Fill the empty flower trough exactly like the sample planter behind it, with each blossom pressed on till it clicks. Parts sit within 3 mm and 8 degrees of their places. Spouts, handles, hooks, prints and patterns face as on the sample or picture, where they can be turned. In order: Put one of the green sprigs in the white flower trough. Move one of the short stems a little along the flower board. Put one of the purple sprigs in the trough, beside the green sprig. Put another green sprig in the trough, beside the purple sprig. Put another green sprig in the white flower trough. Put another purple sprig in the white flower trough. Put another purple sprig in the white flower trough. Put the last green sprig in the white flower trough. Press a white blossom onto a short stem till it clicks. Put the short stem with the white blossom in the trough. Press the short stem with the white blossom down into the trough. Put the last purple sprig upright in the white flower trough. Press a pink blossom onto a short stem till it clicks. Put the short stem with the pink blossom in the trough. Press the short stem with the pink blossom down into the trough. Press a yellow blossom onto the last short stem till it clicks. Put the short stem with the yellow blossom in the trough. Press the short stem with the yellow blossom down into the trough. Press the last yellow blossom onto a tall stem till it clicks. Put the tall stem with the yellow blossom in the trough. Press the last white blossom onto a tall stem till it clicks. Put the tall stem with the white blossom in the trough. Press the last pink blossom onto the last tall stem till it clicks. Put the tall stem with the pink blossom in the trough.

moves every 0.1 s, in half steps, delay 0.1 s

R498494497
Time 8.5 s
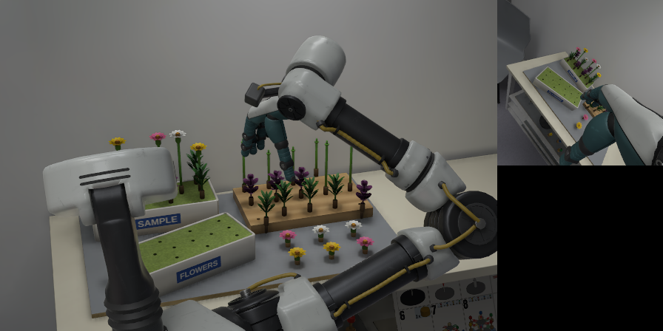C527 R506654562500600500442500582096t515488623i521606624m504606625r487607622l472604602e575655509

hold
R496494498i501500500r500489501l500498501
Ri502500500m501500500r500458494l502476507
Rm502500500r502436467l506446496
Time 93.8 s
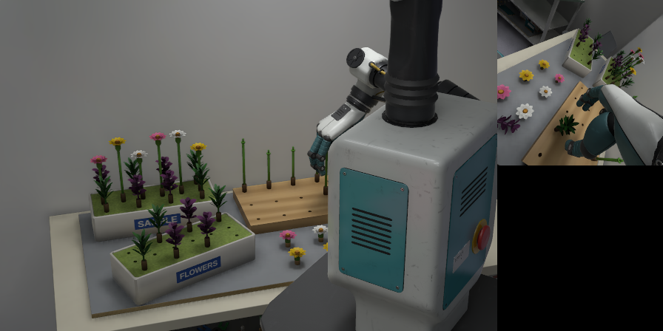C527 R545709663500600500407500463062t514508624i524586625m506585626r490541566l478539559e595658601

R499496496500500500500
hold
hold
R499516496t501506500i500495500m500495500
R499534496
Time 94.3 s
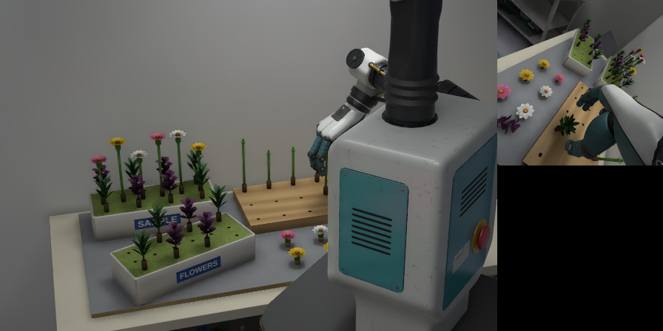C527 R545709663500600500407500463062t514508624i524585625m506585626r490541566l478539559e594659601

R499540496i500495500m500495500
R498528497t500504500i500495500m500495500
R498514497t500504500i500495500m500495500
Rt500504500i500495500m500495500
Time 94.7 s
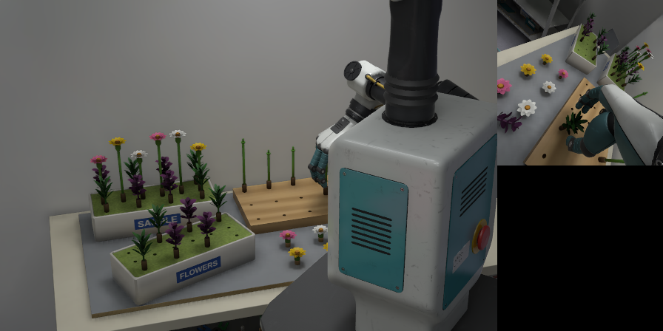C527 R545717663500600500407500463049t515515624i524579625m506578626r490541566l478539559e592662600

Rt500504500i500495500m500494500
Rt500503500i500495500m500494500
Rt500503500i500495500m500494500
Rt500503500i500495500m500494500
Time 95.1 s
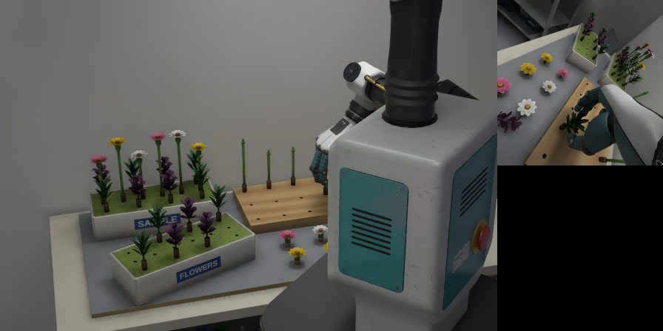C527 R545717663500600500407500463038t515519624i524572625m506571626r490541566l478539559e591662600

Rt500504500i500495500m500494500
Rt500499500i500495500m500497500
Rt500503500i500499500m500498499
Rt500509499i500498499m500497498r500500498l500500498
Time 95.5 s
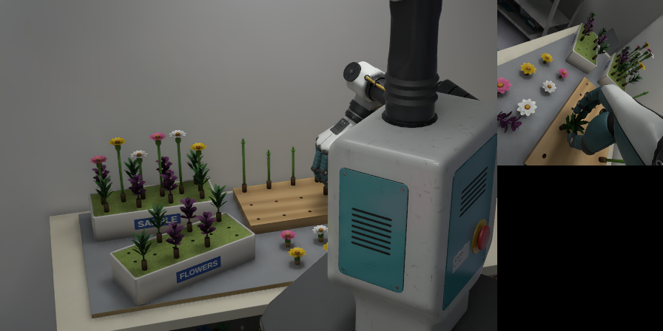C527 R545717663500600500407500463034t515519624i524568626m506567626r490541566l478539559e591662600

Rt501515498i499496499m500495498r500500497
Rt501514497l501500497
R499486496t501514497i499493498m500492498r500500497
R499470496i499492498r500500497l501501498
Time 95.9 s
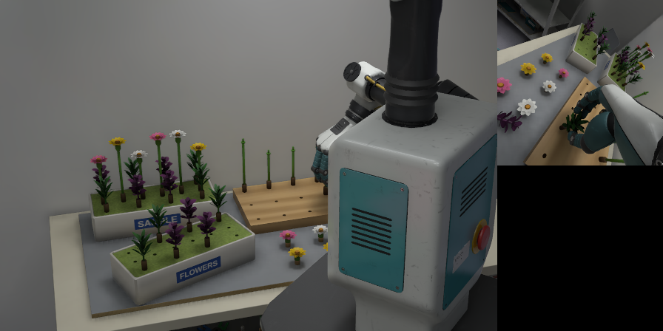C527 R545717663500600500407500463030t516523624i523569626m506567625r490541563l479540557e591662600

R499454496l501500498
R497444492500502500500r500500497l500500498
R481448481500506500500
R464460467500508500500r500501497l500500498
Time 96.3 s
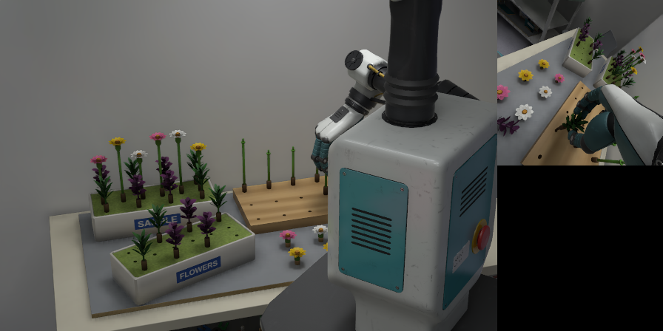C527 R544709663500600500407500464028t516523624i523567625m507565625r490540560l479540554e594659600

R443470453500512500500
R427476442500514500500t500512498l500501498
R419478433500518500500m499494498r499501498
R414480429500520500500
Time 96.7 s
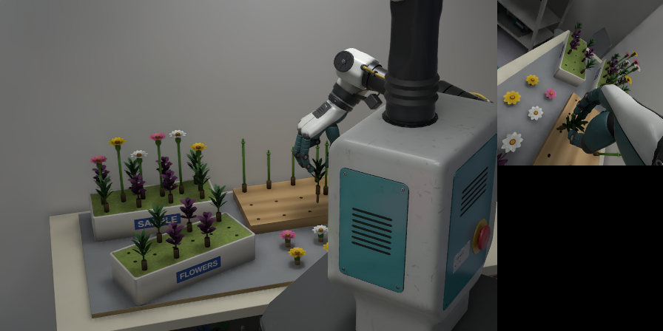C527 R532703653500600500404501472027t516524624i523566625m507565625r490541557l479540552e601658599

R415480431500522500500
R415480431498522501500i500495499r500501499l500501499
R415480431498522501500
R412480431501520502500
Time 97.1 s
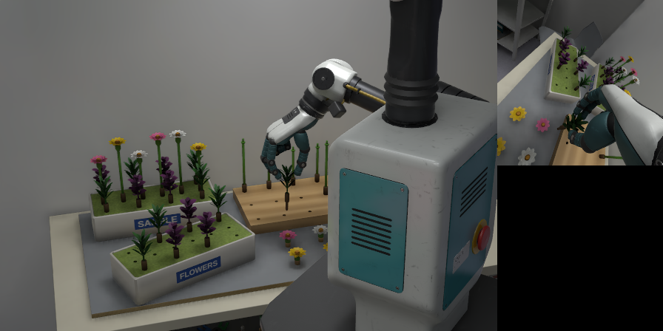C527 R514700639500600500401500487027t516524624i523566625m506565625r490542556l478541551e599664596

R414480434501518502500
R418482436500518500500
R429488443500516500500
R440496452500510500500
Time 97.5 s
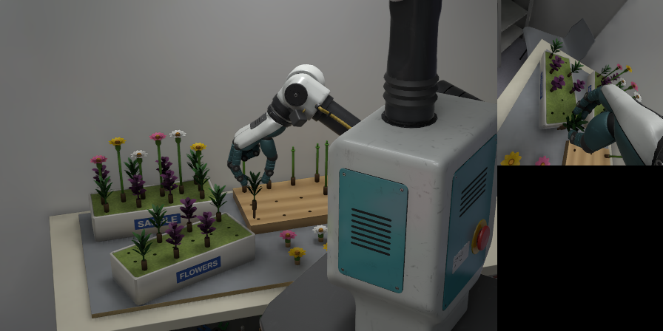C527 R497696626500600500400500501026t516524624i524566625m506565625r490543556l478542551e582681588

R460506465500506500500
R479516481500504500500
R494518492502504499500
hold
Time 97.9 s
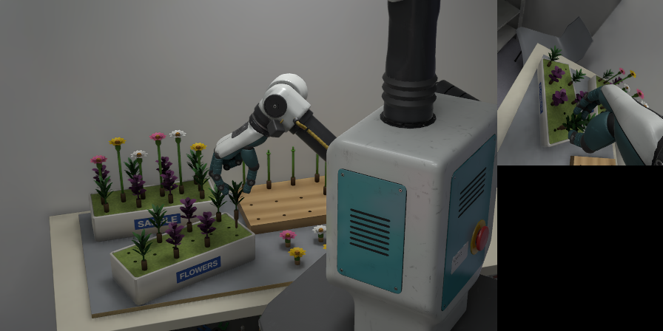C527 R490699620500600500400500505026t516524624i524566625m506565625r490543556l478542551e568689580

hold
hold
R499506496
R500514497
R500518497
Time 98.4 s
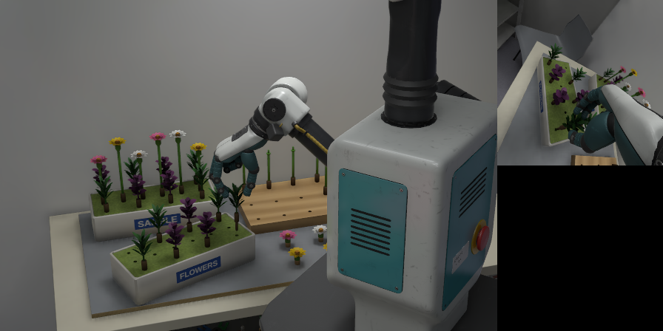C527 R490700620500600500400500506026t516524624i524566625m506565625r490543556l478542551e568690578

R499514498
R499508498
hold
hold
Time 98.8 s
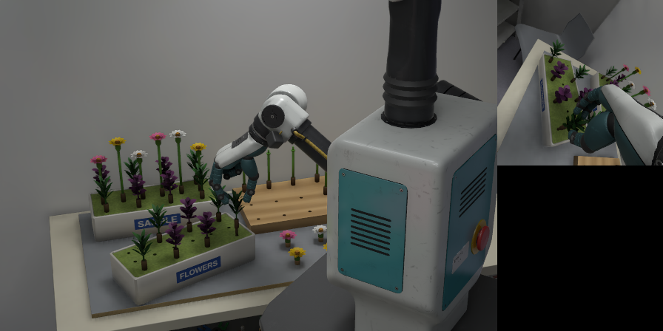C527 R490703620500600500400500506026t516524624i524566625m506565625r490543556l478542551e568691577

R500498497
Rt499511497
R500506497t500517495i499492498m500492497
R499518498t500518495m500491497
R499526498t501520495i499490498m500489497
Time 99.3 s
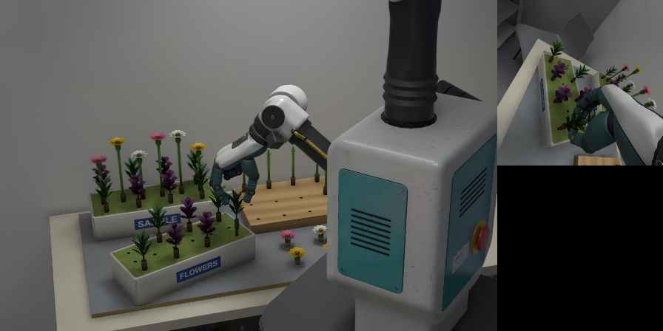C527 R490704620500600501400500506026t515525624i524566625m506565625r490543556l478542551e569691577

R499528498t501519495
R500524497
hold
hold
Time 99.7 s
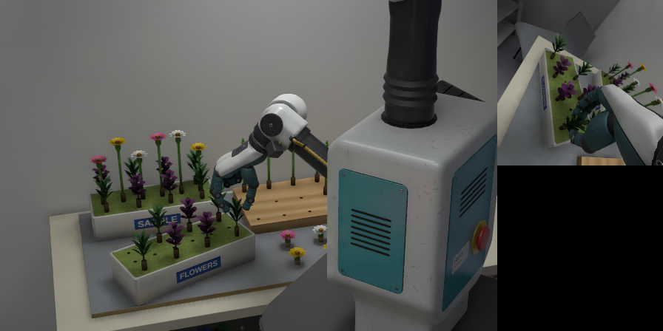C527 R489708621500600501400500506024t515525624i524565625m507564626r490543556l478542551e569693575

R500508497
hold
Rt501515496i499494498m499493497
R500502497t500505499i500498499m500498499
R500498497t500499500i500501500m500501500
Rt500497500i500503500m500503500
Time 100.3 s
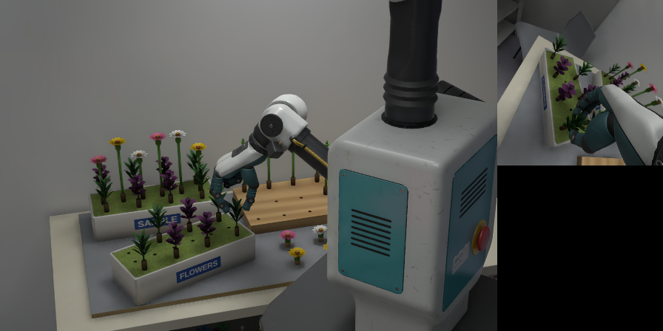C527 R489708620500600501400500506025t515525624i524565625m506564625r490543556l478542551e569693575

Rt500495500i500505500m500505500
Rt500487500i500515500m500517500r500500503l500498504
Ri500513500m500514500r500499503l500499503
Rt501495500i500508500m500509499r500498507l501498506
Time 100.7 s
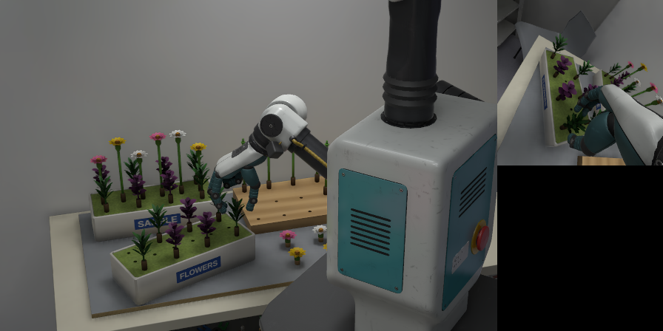C527 R489709620500600500400500506045t514516624i524575625m506576626r490542557l478541553e569693575

Rm500501499r500499503l501500503
Rt500503500m500499500l500500503
R499488498r500500502l500500502
R499478498
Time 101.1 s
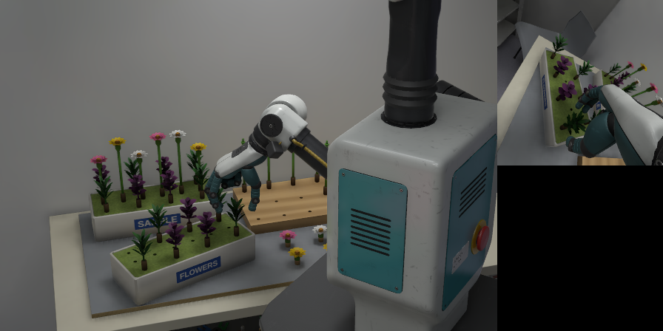C527 R489708620500600500400500506051t515514624i524580625m506580625r490541561l478540557e569693575

R500466497
R500458497r500500502l501500501
R500456497r500500502
R500464497
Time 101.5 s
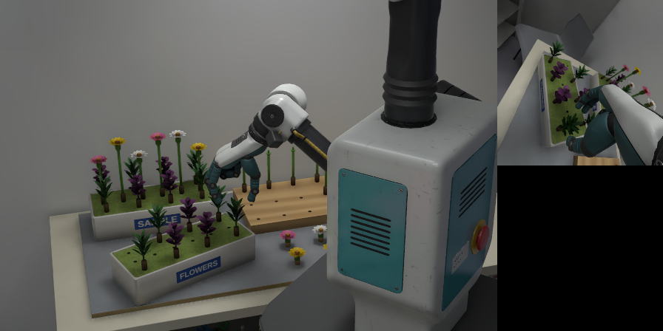C527 R489702620500600501400500506050t515514624i524580625m506579625r490541564l479540559e568691577

R500478497r500499501l500499501
Rr500499501
hold
hold
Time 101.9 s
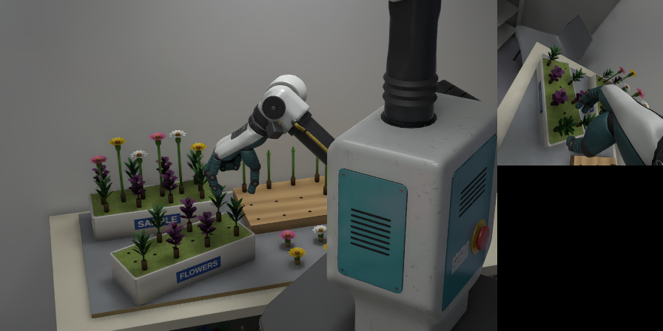C527 R489698620500600500400500506050t515514624i524580625m506579625r490540566l479539560e567690579

B498498502
B494493508
B487485516
B481478524
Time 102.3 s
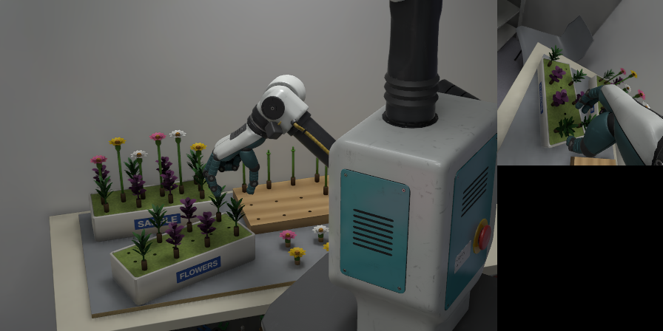C527 R489699620501600500400500504050t515514624i524580625m506579625r490540566l479539560e568690579

B477473530
B475470532
B475470532
R495496496 B478473529
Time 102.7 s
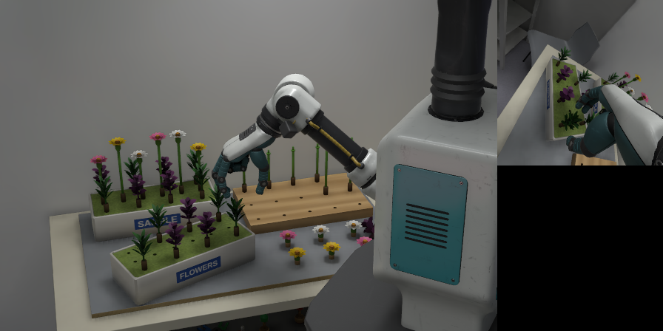C527 R494698619500600500400500496050t515514624i524580625m506579625r490540566l479539560e575690585

B482479524
B487485517
B494492508
hold
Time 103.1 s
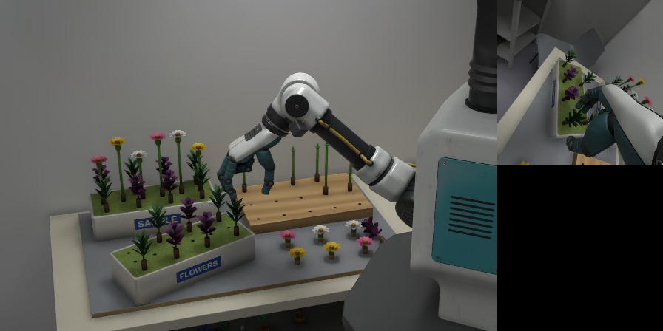C527 R497698617500600500401500489050t515514624i524580625m506579625r490540566l479539560e579690589

hold
hold
hold
hold
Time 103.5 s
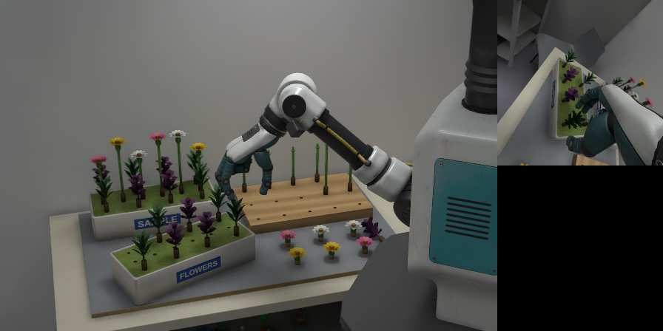C527 R496698617500600501401500489050t515514624i524580625m506579625r490540566l479539560e580690590

hold
hold
hold
R503486498500506500500t500502500i500498500m500498500
